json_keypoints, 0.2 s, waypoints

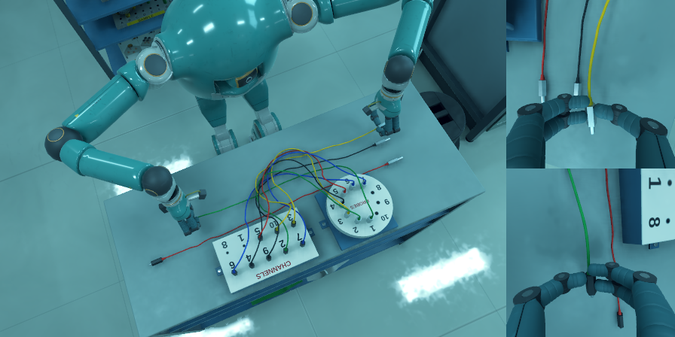R 519 -289 47, 23 9 -97, 97 -7 22, 5, tips 0 -13 129, 12 4 131, -12 12 130. L 466 338 45, 19 -9 -98, -98 -5 -18, 6, tips 0 13 129, 12 -9 130, -12 -12 130. Base. Camera 863 -158 1121, -37 8 -93, 37 93 -7
{"right": {"points": [491.7, -300.7, 162.8, 507.3, -288.6, 43.8, 531.3, -290.3, 49.3], "thumb": [0.0, -13.5, 129.4], "index": [11.5, 4.4, 131.0], "middle": [-11.5, 12.3, 130.4]}, "left": {"points": [443.9, 348.4, 162.0, 453.5, 337.5, 42.2, 479.3, 338.7, 47.0], "thumb": [0.0, 12.8, 129.0], "index": [11.5, -9.4, 129.9], "middle": [-11.5, -11.6, 130.3]}, "base": [0.0, 0.0, 0.000]}

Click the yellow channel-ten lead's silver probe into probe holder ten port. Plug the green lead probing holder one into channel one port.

{"right": {"points": [497.4, -310.2, 180.3, 519.3, -281.2, 65.5, 538.5, -283.6, 70.3], "thumb": [0.0, -8.4, 126.4], "index": [11.5, -0.6, 128.0], "middle": [-11.5, 8.3, 129.3]}, "left": {"points": [462.7, 356.4, 186.3, 476.1, 328.0, 70.0, 495.8, 329.3, 73.7], "thumb": [0.0, 7.8, 126.0], "index": [11.5, -6.5, 128.6], "middle": [-11.5, -6.6, 128.3]}, "base": [-0.1, 0.1, 0.000]}
